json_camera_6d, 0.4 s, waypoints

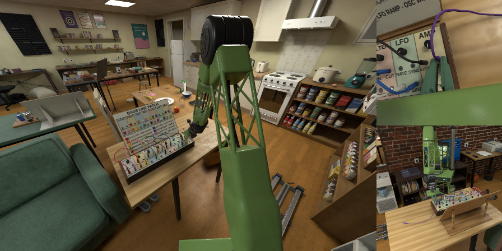R -19 91 972, -36 41 84, 78 -36 51, 9. Base. Head -2 35. Camera 1493, 0 -82 -57
{"arm": {"position": [-0.019, 0.091, 0.972], "rotation": [-0.508, -0.840, 0.193, 0.782, -0.355, 0.513], "gripper": 0.009}, "base": [0.000, 0.000, 0.000], "head": [-0.033, 0.606]}

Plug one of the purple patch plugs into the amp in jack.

{"arm": {"position": [-0.019, 0.092, 0.971], "rotation": [-0.507, -0.840, 0.191, 0.782, -0.355, 0.513], "gripper": 0.019}, "base": [0.000, 0.000, 0.000], "head": [-0.035, 0.606]}
